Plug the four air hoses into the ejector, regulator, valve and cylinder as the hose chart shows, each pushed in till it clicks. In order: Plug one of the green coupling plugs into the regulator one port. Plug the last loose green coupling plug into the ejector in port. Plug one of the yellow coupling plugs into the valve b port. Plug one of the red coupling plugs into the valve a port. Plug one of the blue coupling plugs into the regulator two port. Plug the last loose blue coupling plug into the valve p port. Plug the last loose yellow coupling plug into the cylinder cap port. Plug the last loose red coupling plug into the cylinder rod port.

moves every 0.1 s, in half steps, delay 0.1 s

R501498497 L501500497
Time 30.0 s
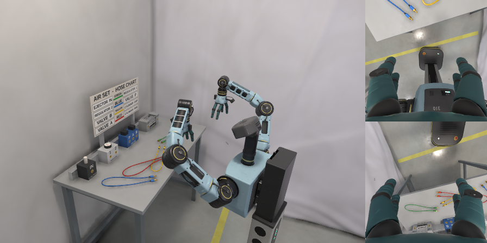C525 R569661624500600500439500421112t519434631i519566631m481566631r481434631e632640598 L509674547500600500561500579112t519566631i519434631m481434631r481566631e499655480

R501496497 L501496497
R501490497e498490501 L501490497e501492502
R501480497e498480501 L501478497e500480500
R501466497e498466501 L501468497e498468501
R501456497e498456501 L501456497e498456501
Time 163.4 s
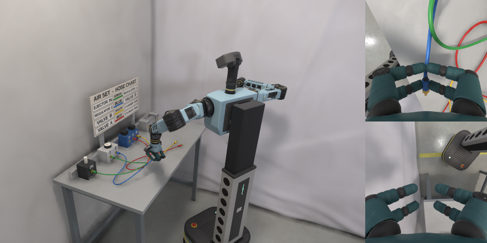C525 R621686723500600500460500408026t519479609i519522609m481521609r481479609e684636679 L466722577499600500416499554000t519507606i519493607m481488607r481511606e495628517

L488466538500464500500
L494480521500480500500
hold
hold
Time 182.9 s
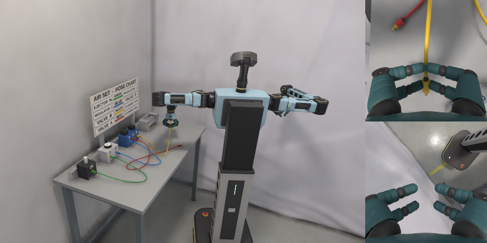C525 R699687685500600500414500450026t519479609i519522609m481521609r481479609e724636612 L486719681500600500400500498000t519507607i519492607m481489607r481511607e470636612

L467500459500490500500 B501497481
L469500460498490501500 B500497481
L469498460500490500500 B500498482
L472498461500492500500 B500498483
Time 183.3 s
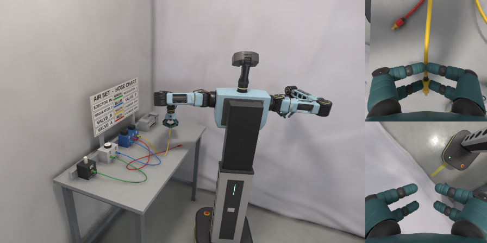C525 R705687679500600500411500455026t519479609i519522609m481521609r481479609e725636605 L486719681500600500400500498000t519507607i519492607m481489607r481511607e473635612

L471498464500492500500 B501498484
L474500467500492500500 B501498485
L475500470498492501500 B500498486
L478500472498494501500 B500498487
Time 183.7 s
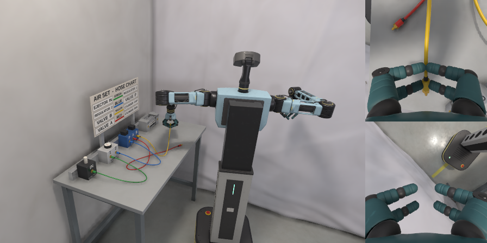C525 R709687673500600500408500460026t519479609i519522609m481521609r481479609e726636598 L485719681500600500400500498000t519507607i519492607m481489607r481511607e476633612

L480498471500494500500 B500498488
L483498474500494500500 B500498489
L483498476500494500500 B500498490
L485500480 B501499491
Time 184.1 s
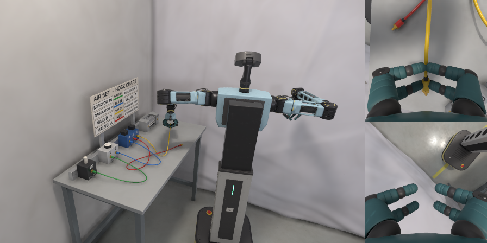C525 R713687669500600500407500463026t519479609i519522609m481521609r481479609e727636593 L486719681500600500400500498000t519507607i519492607m481489607r481511607e478632612

L486500484501496502500 B501499493
L487500487 B500499494
L490500489500496500500 B500499495
L492498488 B500500495
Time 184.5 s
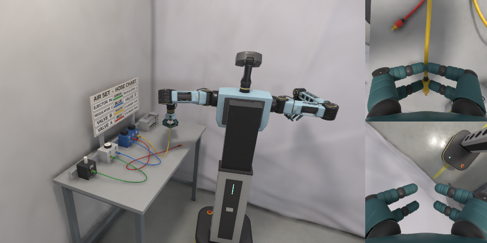C525 R714687667500600500406500465026t519479609i519522609m481521609r481479609e727636591 L485719681499600500400499498000t519507607i519492607m481489607r481511607e480631612

L495498491e502504489
L496500493 B500500498
hold
hold
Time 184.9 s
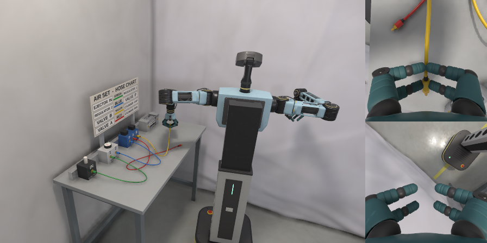C525 R715686666500600500406500466026t519479609i519522609m481521609r481479609e727636590 L485719680500600500400500498000t519507607i519492607m481489607r481511607e480631611

hold
L495502510500484500500
L487504524500466500500
L475510544500438500500
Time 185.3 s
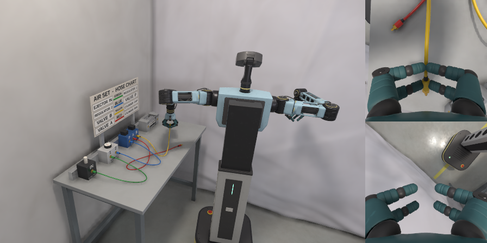C525 R715687666500600500406500466026t519479609i519522609m481521609r481479609e727636590 L485719681500600500400500493000t519507607i519492607m481489607r481511607e480632613

L466512560500418500500
L461516571500406500500r500481483e485522568
L458518574501400502500e489522572
L451526574501400502500e492520577
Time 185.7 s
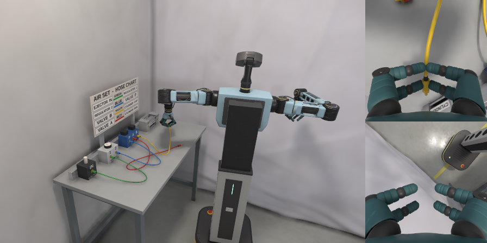C525 R715687666500600500406500466026t519479609i519522609m481521609r481479609e727636590 L480721689501600499410500456000t519507607i519492607m481489607r481511607e478634621

L446534571503404501500e498518581
L441546562503422501500
L439554550503442501500
L439560538501464502500
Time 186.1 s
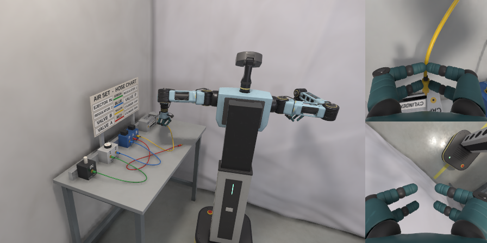C525 R715687666500600500406500466026t519479609i519522609m481521609r481479609e727636590 L470728703501600499451500413000t519507607i519493607m481489607r481511607e477638637

L440558527501480504500
L442546522
L445534519503496501500
L453520516
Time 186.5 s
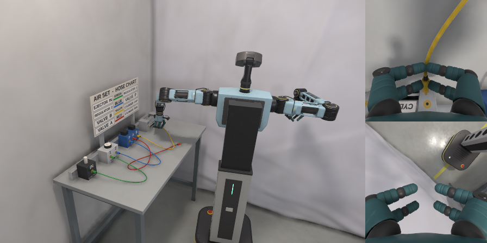C525 R715687666500600500406500466026t519479609i519522609m481521609r481479609e727636590 L460737708500600499462499407000t519507607i519493607m481489607r481510606e479640648

L462512511501500502500
L477504506
hold
hold
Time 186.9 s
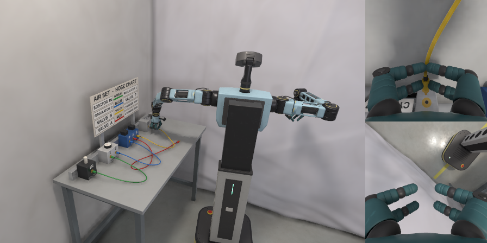C525 R715687666500600500406500466026t519479609i519522609m481521609r481479609e727636590 L454739710500600500463500407000t519507607i519493607m481489607r481510606e480642652

L499498498
hold
hold
L492498501502502499500
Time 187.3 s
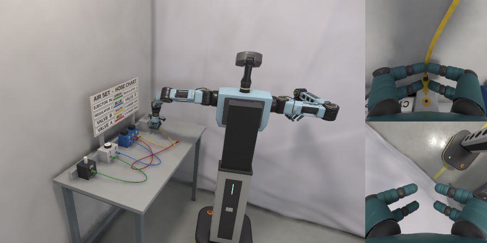C525 R715687666500600500406500466026t519479609i519522609m481521609r481479609e727636590 L454739710500600500462500407000t519507607i519493607m481489607r481510606e480642653

L482498504
L476496504
L477496506500502500500
L479496505
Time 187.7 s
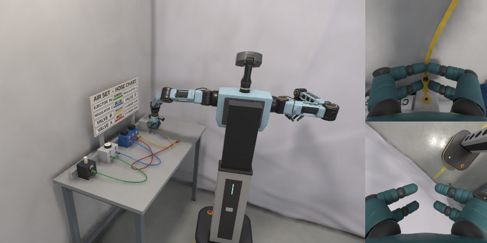C525 R715687666500600500406500466026t519479609i519522609m481521609r481479609e727636590 L451739711500600500462500408000t519507607i519493607m481489607r481510606e481642654

L480498505
L482498504
L484498503
L489498504t500487489
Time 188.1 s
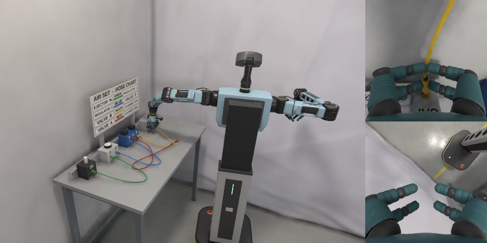C525 R715687666500600500406500466026t519479609i519522609m481521609r481479609e727636590 L448739712500600500461500408000t519507607i519493607m481489607r481510606e482644657

hold
L494500500
hold
hold
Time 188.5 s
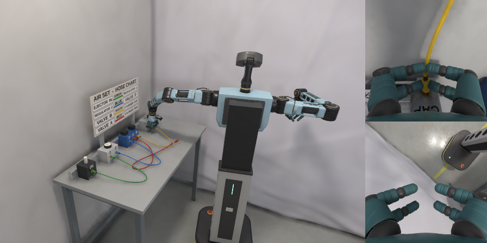C525 R715687666500600500406500466026t519479609i519522609m481521609r481479609e727636590 L447739713500600500461500408000t519506607i519493607m481489607r481510606e482644658

L490502501
L484502503
L480502505
L479500505
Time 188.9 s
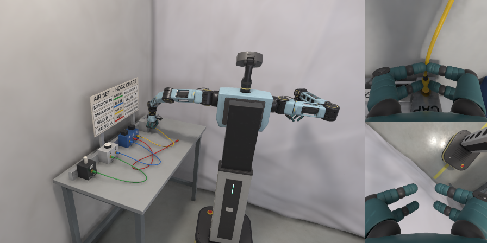C525 R715687665500600500406500466026t519479609i519522609m481521609r481479609e727636590 L447739713500600500461500408000t519506607i519493607m481489607r481510606e483645659

L480502505500500500500
L482502504
hold
hold
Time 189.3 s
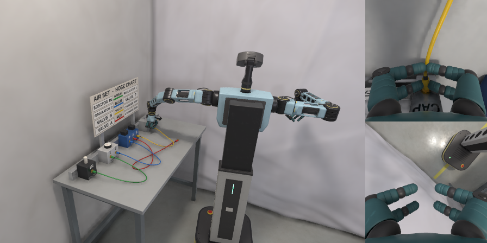C525 R716687665500600500406500466026t519479609i519522609m481521609r481479609e727636590 L445739713499600500461500408000t519506607i519493607m481489607r481510606e484646661

hold
hold
hold
L492502501
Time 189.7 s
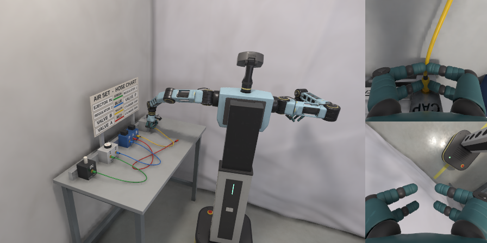C525 R716687665500600500406500466026t519479609i519522609m481521609r481479609e727636590 L445739713499600501460500408000t519506607i519493607m481489607r481510606e484646661

L497502499
L501502497
L504502494
hold
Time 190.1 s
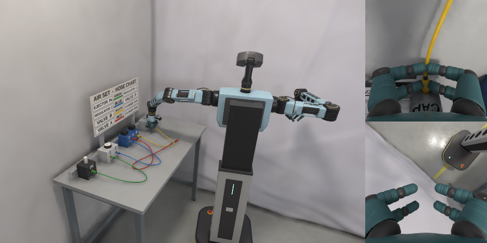C525 R715687666500600500406500466026t519479609i519522609m481521609r481479609e727636590 L445739713499600501461500408000t519506607i519493607m481489607r481510606e483645659

hold
hold
hold
L501500497t500490491i500516484m500517485r500484486
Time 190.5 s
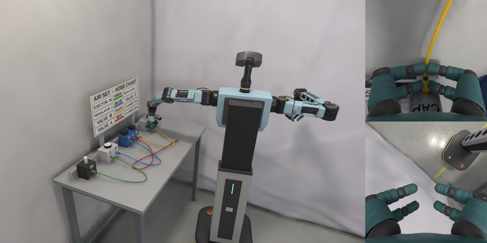C525 R715687666500600500406500466026t519479609i519522609m481521609r481479609e727636590 L446739713499600500461500408000t519506607i519493607m481489607r481510606e482644658

L499500498t500499497i500506493m500508494r500493495
Lt500510501i500492500m500495500r500506501
L499496498t500514502i500487502m500491502r500511503
L501480497t500514502i500485502m500490502r500512503
L505462496t500508502i500490502m500492503
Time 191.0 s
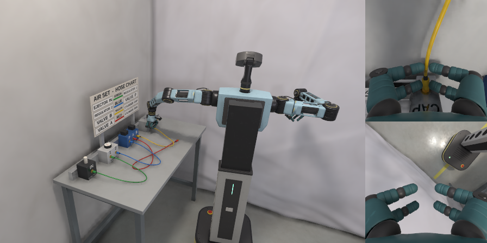C525 R715687666500600500406500466026t519479609i519522609m481521609r481479609e727636590 L446739713500600500461500408016t519517608i519485608m481484608r481516608e482644658

L520442489499504498500t500502501i500496501m500496501r500504501
L537430479499508498500m500499500r500501500
L559426463500518500500t500499500r500499500
L576428451500532500500m500501500e479482391
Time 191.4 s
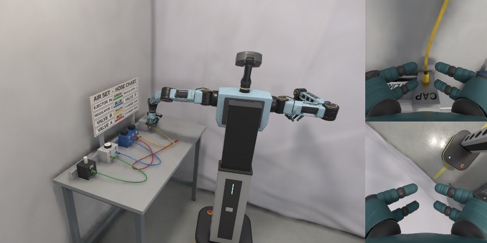C525 R715687666500600500406500466026t519479609i519522609m481521609r481479609e727636590 L449730711500600500458500409027t519521609i519479609m481478609r481522609e478639647

L588440436500562500500e486488386
L592454424499590498500e495496386
L588470417499612498500e500492396
L579482416499622498500e506490407
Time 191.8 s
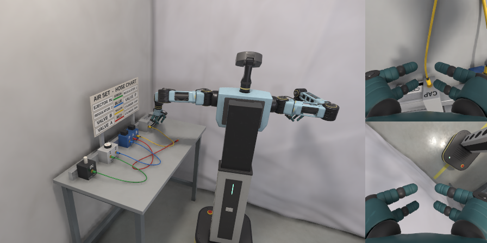C525 R715686666500600500406500466026t519479609i519522609m481521609r481479609e727636590 L463720701499600501428500431026t519521609i519479609m481479609r481521609e477638628

L571492417499628498500e510488418
L567500418497630499500e515486421
L568510413497628499500e518484428
L569520413497624499500e519480432
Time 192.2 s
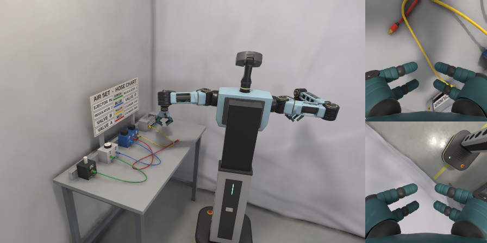C525 R715687666500600500406500466026t519479609i519522609m481521609r481479609e727636590 L475719687499600501400499497026t519521609i519479609m481479609r481521609e479635614

L564534417497602499500
L559544425497578499500
L550552436499550498500
L541554448499530498500
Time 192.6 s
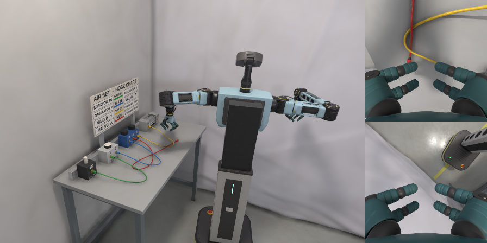C525 R715687665500600500406500466026t519479609i519522609m481521609r481479609e727636590 L486725674499600501414499551026t519521609i519479609m481479609r481521609e482632607

L531546460499518498500
L523532473499510498500
L511518483
hold
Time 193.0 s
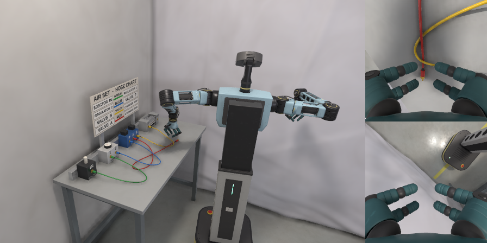C525 R715687666500600500406500466026t519479609i519522609m481521609r481479609e727636590 L490732668500600501420499560026t519521609i519479609m481479609r481521609e482631607

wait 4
L500500500
hold
L502502499
hold
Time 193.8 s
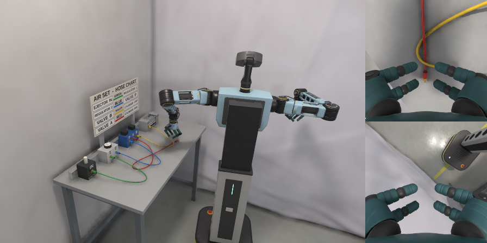C525 R715687666500600500406500466026t519479609i519522609m481521609r481479609e727636590 L491733667500600500420500561026t519521609i519479609m481479609r481521609e482631607

hold
hold
L508510510500502500500e494512515
L516520522e488518527
L526532533
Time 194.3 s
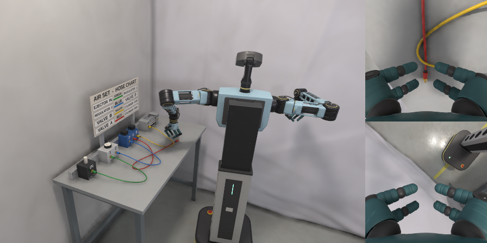C525 R715686665500600500406500466026t519479609i519522609m481521609r481479609e727635590 L492734668500600500421500561026t519521609i519479609m481479609r481521609e481633609

L530540538500502500500
L530544538
L529546535500502500500
L521544524e487508574
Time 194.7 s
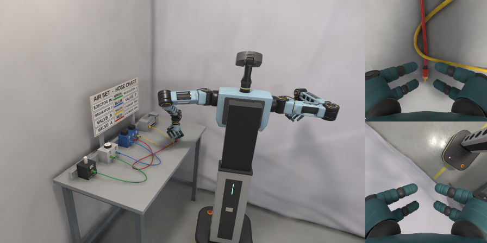C525 R715687666500600500406500466026t519479609i519522609m481521609r481479609e727636590 L496740673500600500421500562026t519521609i519479609m481479609r481521609e478636617

L513542514e492500564
L506534506e495498553
L503528501e498500537
hold
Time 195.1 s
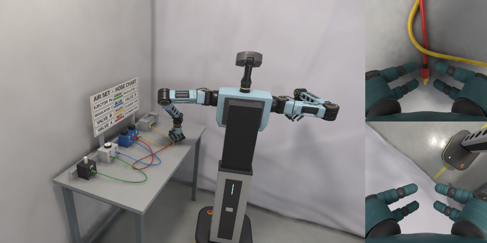C525 R715687666500600500406500466026t519479609i519522609m481521609r481479609e727636590 L499747677500600500422500562026t519521609i519479609m481479609r481521609e477637629

L499508496
L494504489
L487504481
L481504475
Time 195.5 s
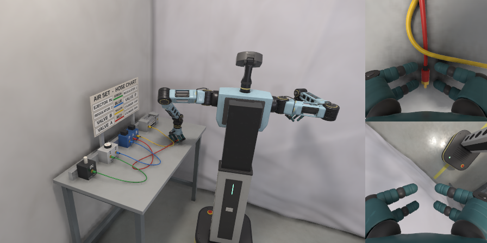C525 R715687666500600500406500466026t519479609i519522609m481521609r481479609e727636590 L499748676500600500422500562025t519521609i519479609m481480609r481521609e477636630

L478506472
L482506479
Lm500499501
Lt500501501
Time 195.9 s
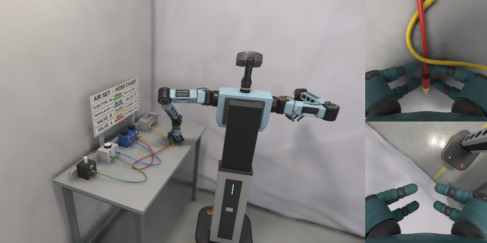C525 R715687666500600500406500466026t519479609i519522609m481521609r481479609e727636590 L496749673500600500422500562025t519520609i519480609m481480609r481521609e477635628

Lm500498501
hold
Li500499501r500501501
Lt500500501i500500501m500499501r500500501
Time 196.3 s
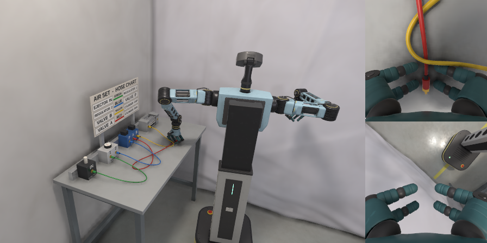C525 R715687666500600500406500466026t519479609i519522609m481521609r481479609e727636590 L496749673500600500422500562025t519520609i519480609m481479609r481521609e477635628

L496508495t500496501i500504501m500504501r500496501
L496510495
L496512495t500495500i500505500m500504500r500495500e501498515
L497514497t500495501i500504501m500504501r500495501e500498519
Lt500496501i500504501m500504501r500496501e500498519
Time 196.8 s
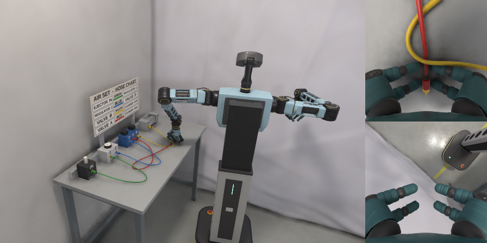C525 R715687665500600500406500466026t519479609i519522609m481521609r481479609e727636590 L496749673500600500422500562017t519516608i519483608m481483608r481517608e477635628

Lt500496501i500504501m500504501r500496501
Lt500496501i500504501m500501501r500501501
Lt500496501i500504501m500498501
Lt500496501i500504501
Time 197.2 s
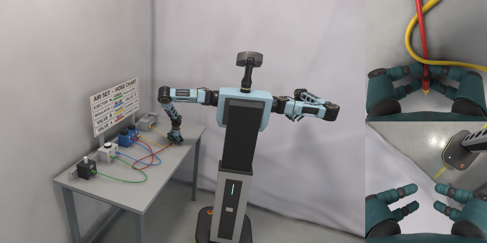C525 R715687665500600500406500466026t519479609i519522609m481521609r481479609e727636590 L496749673500600500422500562005t519510608i519489608m481486608r481513608e477634629

Lt500496501
Lt500498500i500503499m500504499r500496499
Lt500493494i500512491m500513492r500487492
Lt500488490i500519483m500520484r500481484
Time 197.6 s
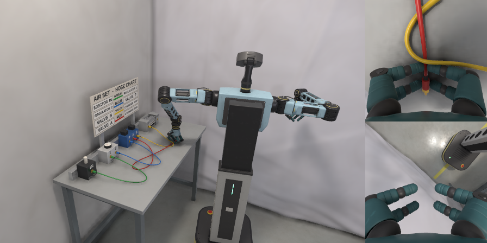C525 R715687665500600500406500466026t519479609i519522609m481521609r481479609e727636590 L496749673499600500422500562003t519509608i519490608m481486607r481513608e477634629

Lt500487488i500520481m500520482r500480482
Lt500487489i500519482m500519483r500481483
L499510496i500519483
Lt500488490m500518484
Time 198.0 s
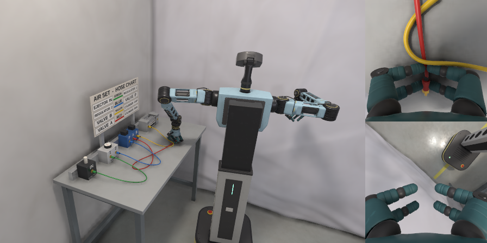C525 R715687665500600500406500466026t519479609i519522609m481521609r481479609e727636590 L496749673500600500422500562001t519508606i519491606m481489606r481511606e477634629

L499502496
L499488496
L499466498
L498440501500498500500
L498424518500484500500
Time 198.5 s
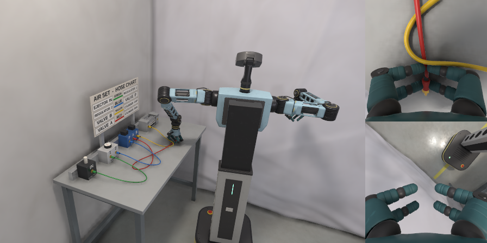C525 R715687666500600500406500466026t519479609i519522609m481521609r481479609e727636590 L496748673500600500422500562001t519508607i519492606m481488606r481511606e477633628

L496422544500466500500
L492426570500450500500
L491432585500440500500e497516516
L489440586500440500500e496518525
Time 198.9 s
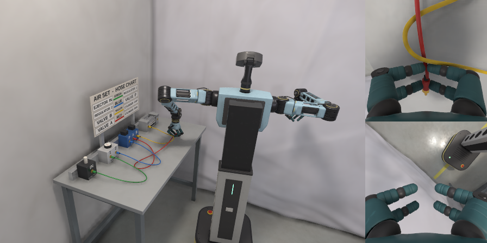C525 R715686665500600500406500466026t519479609i519522609m481521609r481479609e727636590 L495734680500600500411500546000t519508607i519492606m481489606r481511606e477632623

L492448575500446500500e497518528
L494460557500458500500
L497472539500468500500
L498482526502480499500
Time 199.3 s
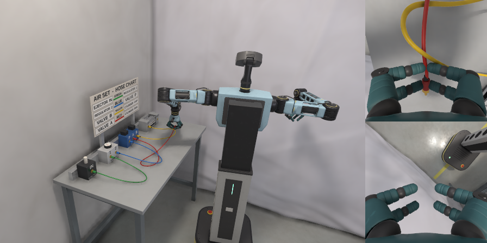C525 R715687666500600500406500466026t519479609i519522609m481521609r481479609e727636590 L493725692500600500402500517000t519508607i519492606m481489606r481511606e477634628

hold
hold
hold
hold
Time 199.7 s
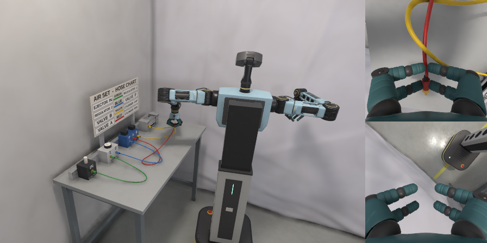C525 R715687666500600500406500466026t519479609i519522609m481521609r481479609e727636590 L493724695500600500401500511000t519508607i519492606m481489606r481511606e477634629

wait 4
L501498496 B501500499
B510503494
B524506486
B537509479
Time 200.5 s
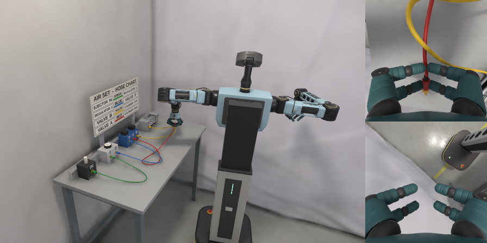C525 R716686665500600501406500467026t519479609i519522609m481521609r481479609e727636591 L494723697500600501401500512000t519508607i519492606m481489606r481511606e477634631

L499506515 B543510475
B543511475
B536509479
L501496489500500500500 B523506486
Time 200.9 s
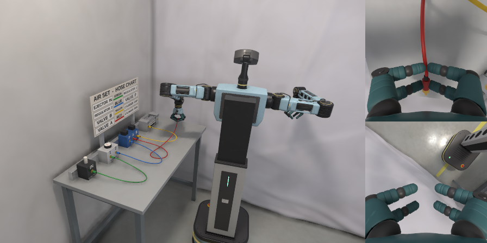C525 R719687679500600499403500474026t519479609i519522609m481521609r481479609e725636600 L500724726500600500402500519000t519508607i519492606m481489606r481511606e478634657

hold
hold
hold
hold
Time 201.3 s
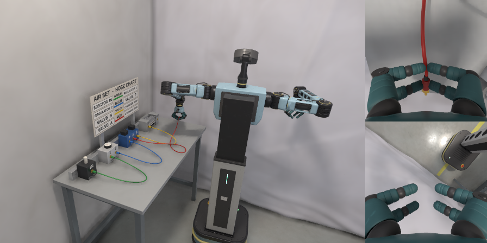C525 R719686677500600501403500476026t519479609i519522609m481521609r481479609e724636602 L501723729500600500402500521000t519508607i519492606m481489606r481511606e479634665

hold
hold
hold
hold
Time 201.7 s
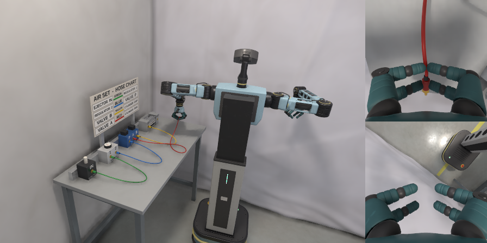C525 R720687679500600500403500476026t519479609i519522609m481521609r481479609e724636603 L502724730500600500402500521000t519508607i519492606m481489606r481511606e479634666

hold
hold
hold
L494500506500486500500
